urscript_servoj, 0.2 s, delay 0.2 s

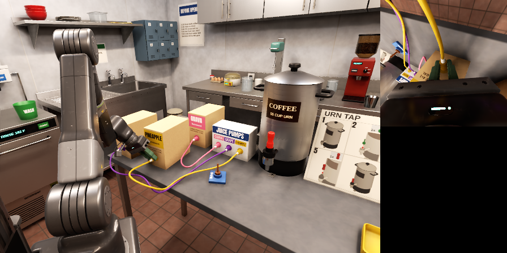R joints -83 44 108 -58 47 88, 285 408 894, 62 -10 -78, -52 70 -50, 17. Torso joints 461. Camera 182 -461 1396, 29 88 -38, 94 -33 -4
servoj([-1.4470, 0.7696, 1.8873, -1.0207, 0.8232, 1.5346])
rq_move(215)
set_torso([0.461])

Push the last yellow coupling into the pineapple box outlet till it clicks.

servoj([-1.4482, 0.7685, 1.8943, -1.0327, 0.8216, 1.5469])
rq_move(185)
